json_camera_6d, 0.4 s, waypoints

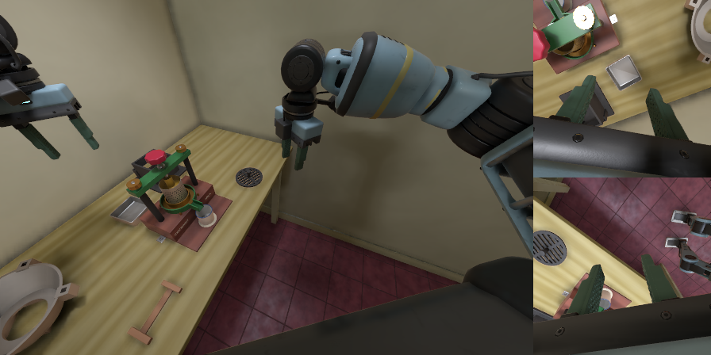R 66 -48 457, 0 71 71, 49 61 -62, 46. L -435 -67 401, 4 75 66, -87 35 -35, 62. Base. Head -12 45. Camera 569, 0 -71 -71
{"right": {"position": [0.066, -0.048, 0.457], "rotation": [0.871, -0.349, 0.345, 0.491, 0.614, -0.618], "gripper": 0.046}, "left": {"position": [-0.435, -0.067, 0.401], "rotation": [0.495, 0.557, -0.667, -0.868, 0.355, -0.347], "gripper": 0.062}, "base": [0.000, 0.000, 0.000], "head": [-0.209, 0.784]}

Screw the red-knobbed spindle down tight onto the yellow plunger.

{"done": true}
